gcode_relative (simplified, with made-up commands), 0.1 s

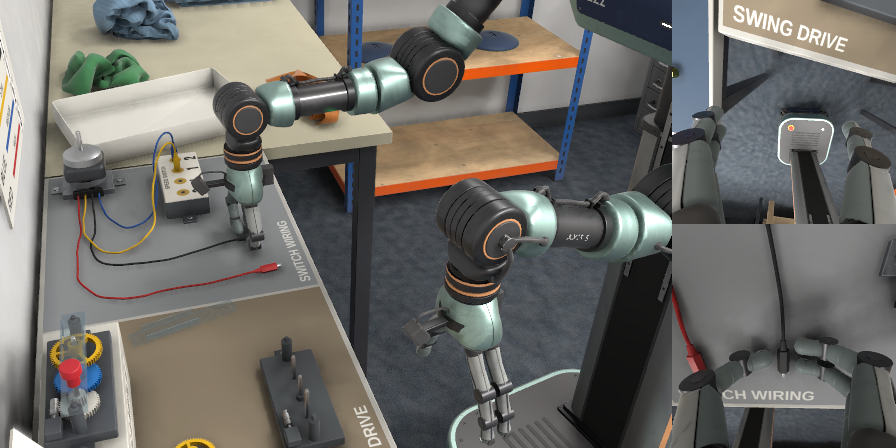R 584 -291 2, 1 0 -100, -11 -99 0, 21, tips 0 -20 130, 12 18 130, -12 18 131. L 506 189 67, 0 0 -100, 0 -100 0, 126, tips 0 75 145, 12 -74 147, -12 -74 147. Base. Camera 932 681 724, -39 -73 -56, -89 46 1

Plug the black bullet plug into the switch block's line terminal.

T1 G91 G1 X0.0 Y0.3 Z0.6 A0.2 B-0.3 C-0.3 S21.4
